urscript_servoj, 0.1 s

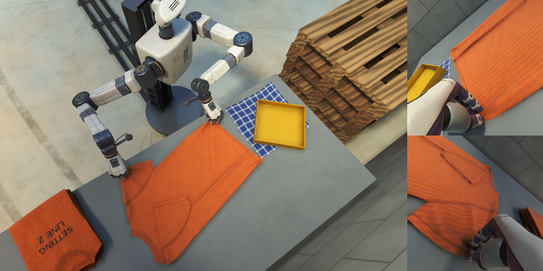R joints 111 132 -89 115 73 -76 16, 246 -649 817, 0 0 -100, 82 -57 0, 1, tips 15 37 126, 22 52 126, 4 53 126, -13 53 122, -28 54 109. L joints 102 -5 -94 99 64 -84 93, 443 -179 817, 0 0 -100, -97 25 0, 2, tips 15 -37 126, 21 -54 127, 4 -54 126, -13 -49 122, -28 -52 110. Torso joints 474. Base. Camera 729 -723 2006, -21 35 -91, 84 55 2
servoj([1.9448, 2.2984, -1.5591, 2.0105, 1.2820, -1.3184, 0.2821]) # right
rq_move(253) # right
set_thumb([0.015, 0.037, 0.126]) # right
set_index([0.022, 0.052, 0.126]) # right
set_middle([0.004, 0.053, 0.126]) # right
set_ring([-0.013, 0.053, 0.122]) # right
set_little([-0.028, 0.054, 0.109]) # right
servoj([1.7810, -0.0885, -1.6345, 1.7326, 1.1128, -1.4689, 1.6283]) # left
rq_move(251) # left
set_thumb([0.015, -0.037, 0.126]) # left
set_index([0.021, -0.054, 0.127]) # left
set_middle([0.004, -0.054, 0.126]) # left
set_ring([-0.013, -0.049, 0.122]) # left
set_little([-0.028, -0.052, 0.110]) # left
set_torso([0.474])
set_base([0.000, 0.000, 0.0000])

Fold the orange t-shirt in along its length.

servoj([1.9444, 2.2980, -1.5697, 2.0071, 1.2791, -1.3138, 0.2813]) # right
rq_move(255) # right
set_thumb([0.015, 0.040, 0.125]) # right
set_index([0.021, 0.047, 0.125]) # right
set_middle([0.004, 0.047, 0.126]) # right
set_ring([-0.013, 0.048, 0.122]) # right
set_little([-0.028, 0.050, 0.110]) # right
servoj([1.7766, -0.0923, -1.6392, 1.7269, 1.1152, -1.4674, 1.6252]) # left
rq_move(255) # left
set_thumb([0.015, -0.041, 0.124]) # left
set_index([0.021, -0.054, 0.125]) # left
set_middle([0.004, -0.047, 0.125]) # left
set_ring([-0.013, -0.047, 0.122]) # left
set_little([-0.027, -0.049, 0.110]) # left
set_base([0.000, 0.000, 0.0006])
